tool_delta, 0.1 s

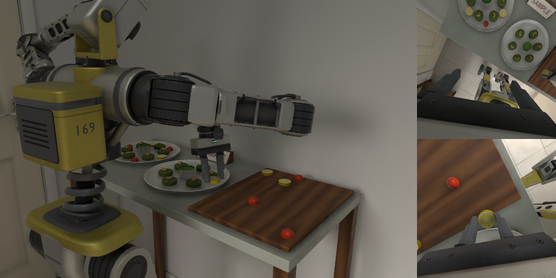R 15 387 968, 10 98 -18, -85 -1 -52, 38. L -339 131 1090, 6 99 14, 92 0 -39, 110. Base. Camera 462, 0 27 96, 100 0 0

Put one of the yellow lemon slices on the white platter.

R457478491504500484498 L500500500500500500500
